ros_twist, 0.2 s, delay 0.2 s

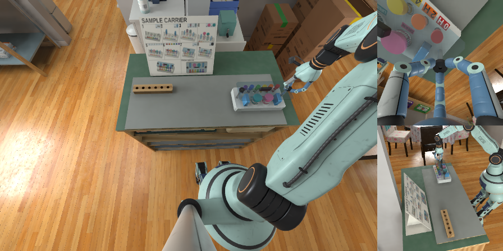R 431 -346 945, 0 0 -100, 12 -99 0, 20, tips 0 -18 145, 15 10 145, -16 9 145. Base. Camera 29 207 1493, 36 -2 -93, -4 -100 0

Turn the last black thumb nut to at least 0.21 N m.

twist: {linear: {x: 0.000, y: 0.000, z: 0.000}, angular: {x: 0.00, y: 0.00, z: -0.78}}
gripper: {position: 0.005}
thumb: {thumb_x: 0.000, thumb_y: 0.000, thumb_z: 0.000}
index: {index_x: 0.000, index_y: 0.000, index_z: 0.000}
middle: {middle_x: 0.000, middle_y: 0.000, middle_z: 0.000}
cmd_vel: {linear: {x: 0.000, y: 0.000}, angular: {z: 0.00}}
